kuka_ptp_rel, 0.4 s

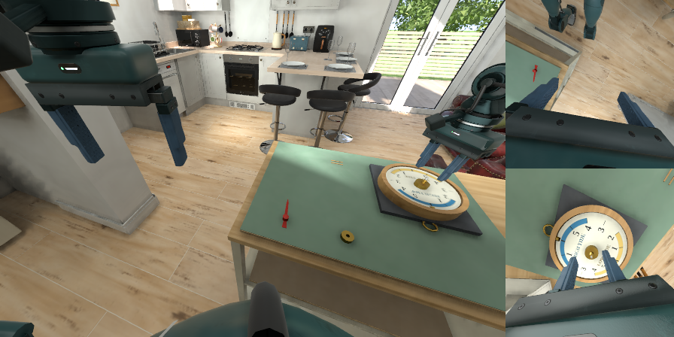R joints 99 63 -90 78 -88 99 -95, 500 -434 113, 0 0 -100, 94 35 0, 46. L joints 112 45 -66 118 -55 115 -96, 307 174 270, 0 0 -100, 0 100 0, 110. Torso joints 361. Base. Camera 115 5 410, 77 4 -64, 6 -100 0

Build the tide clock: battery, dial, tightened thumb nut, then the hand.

R: PTP_REL {A1 3.17, A2 2.76, A3 -2.20, A4 16.28, A5 3.35, A6 -0.42, A7 8.77}
L: PTP_REL {A1 0.04, A2 -0.05, A3 0.00, A4 -0.10, A5 0.02, A6 0.05, A7 -0.03}
